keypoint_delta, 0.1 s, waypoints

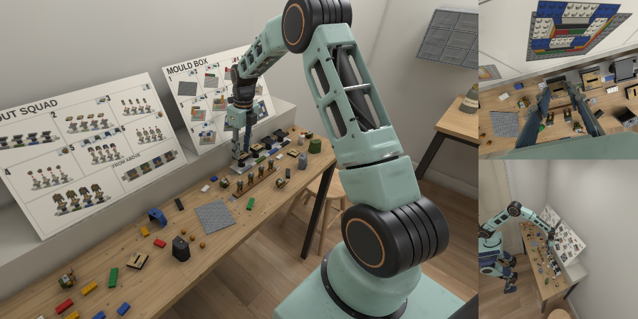R 15 556 772, -1 100 0, 71 1 71, 39. Base. Camera 635, 1 61 79, 100 -1 0

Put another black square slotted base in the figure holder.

R499504501507501505495501493 B500500500
